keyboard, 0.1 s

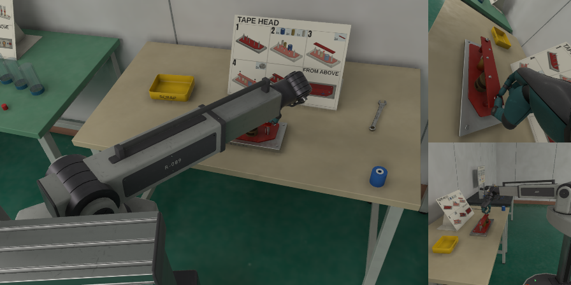R 89 972 1045, 1 100 0, -57 1 82, 0, tips 18 36 104, 19 57 103, 7 32 70, -8 29 65, -17 31 56. Base. Camera 1058, -7 71 70, 100 10 0

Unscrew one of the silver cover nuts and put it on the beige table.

> w1 q12
